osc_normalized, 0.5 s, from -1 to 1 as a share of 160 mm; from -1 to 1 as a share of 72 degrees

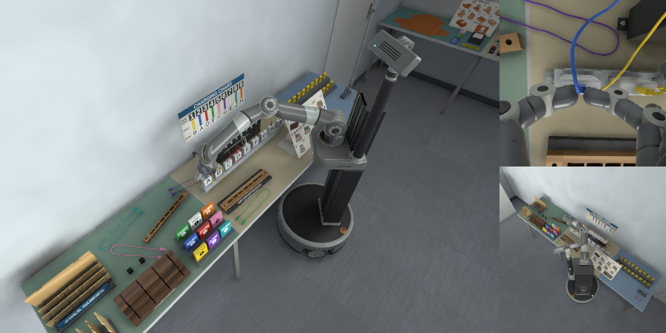R 782 177 133, 19 -27 -94, -64 -76 9, 5, tips 0 -17 159, 30 94 176, 0 11 161, -30 94 177. Base. Camera 493 1219 1442, 2 -65 -76, -100 -3 0

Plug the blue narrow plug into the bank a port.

[-0.006, 0.018, -0.020, 0.000, 0.000, 0.000, 1.00, 0.000, 0.000, 0.000, 0.000, 0.000, 0.000, 0.000, 0.000, 0.000, 0.000, 0.000, 0.000, 0.000, 0.000, 0.000]
